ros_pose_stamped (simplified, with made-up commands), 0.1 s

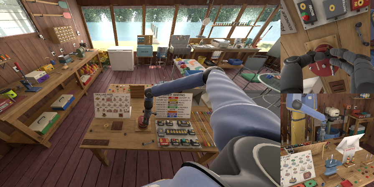R 636 -313 107, 0 0 -100, -74 67 0, 13, tips 0 -18 158, 15 17 160, -15 18 160. Base. Camera 136 -40 935, 72 -28 -63, -37 -93 0
pose: {position: {x: 0.6356, y: -0.3133, z: 0.1065}, orientation: {x: -0.407, y: 0.913, z: -0.002, w: 0.001}}
gripper: {position: 0.0127}
thumb: {thumb_x: 0.0000, thumb_y: -0.0180, thumb_z: 0.1583}
index: {index_x: 0.0152, index_y: 0.0166, index_z: 0.1597}
middle: {middle_x: -0.0152, middle_y: 0.0177, middle_z: 0.1599}
base: {forward: 0.0000, left: 0.0000, turn_left: 0.000}

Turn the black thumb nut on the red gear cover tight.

pose: {position: {x: 0.6358, y: -0.3137, z: 0.1052}, orientation: {x: -0.400, y: 0.917, z: -0.001, w: 0.001}}
gripper: {position: 0.0172}
thumb: {thumb_x: 0.0000, thumb_y: -0.0211, thumb_z: 0.1583}
index: {index_x: 0.0152, index_y: 0.0191, index_z: 0.1597}
middle: {middle_x: -0.0152, middle_y: 0.0202, middle_z: 0.1598}
